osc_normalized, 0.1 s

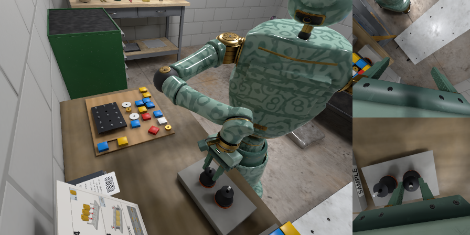R 504 -143 86, 18 -11 -98, -54 -84 0, 39. L 506 355 257, 0 0 -100, 0 100 0, 110. Base. Camera 882 -148 625, -70 -25 -67, -40 91 7

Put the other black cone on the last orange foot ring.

[0.000, 0.000, 0.000, 0.000, 0.000, 0.000, 0.10, 0.000, 0.000, 0.000, 0.000, 0.000, 0.000, -1.00, 0.000, 0.000, 0.000]
